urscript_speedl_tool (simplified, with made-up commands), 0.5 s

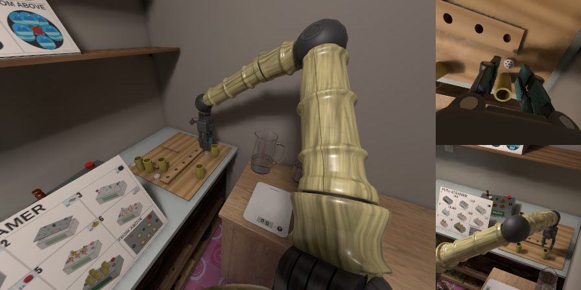R -65 490 739, 0 100 -1, 47 0 88, 40. Base. Camera 574, 0 56 83, 100 0 0

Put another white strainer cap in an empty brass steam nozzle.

speedl(in_tool([-0.002, 0.000, 0.097, 0.00, 0.00, 0.00]), a=5)
rq_move(163)
set_base([0.000, 0.000, 0.000])
